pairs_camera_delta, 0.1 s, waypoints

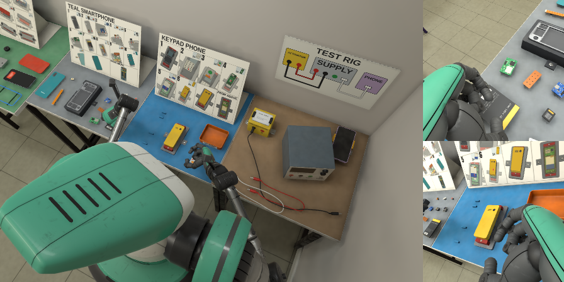R -95 61 1127, -85 9 52, 28 -76 59, 13, tips 17 27 106, 18 67 107, 6 43 74, -10 40 67, -21 39 60. L -427 -122 1313, -6 -8 100, 87 -49 1, 13, tips 17 -27 106, 18 -67 108, 6 -43 75, -10 -40 66, -22 -39 60. Base. Camera 1988, -4 -45 -89

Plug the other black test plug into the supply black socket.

R: position x=+35 y=+1 z=+4 rotation rx=+0.2 ry=+6.7 rz=+6.8 grip=-4 thumb thumb_x=+0 thumb_y=+3 thumb_z=-1 index index_x=+0 index_y=-3 index_z=-1 middle middle_x=+0 middle_y=+0 middle_z=-2 ring ring_x=+0 ring_y=+0 ring_z=-2 little little_x=-1 little_y=+0 little_z=+0 | L: position x=+0 y=+0 z=+0 rotation rx=+0.4 ry=-0.3 rz=+0.3 grip=+1 thumb thumb_x=+0 thumb_y=+0 thumb_z=+0 index index_x=+0 index_y=+0 index_z=+0 middle middle_x=+0 middle_y=+0 middle_z=+0 ring ring_x=+0 ring_y=+0 ring_z=+0 little little_x=+0 little_y=+0 little_z=+0 | base forward=+0 left=+0 turn_left=+0.0
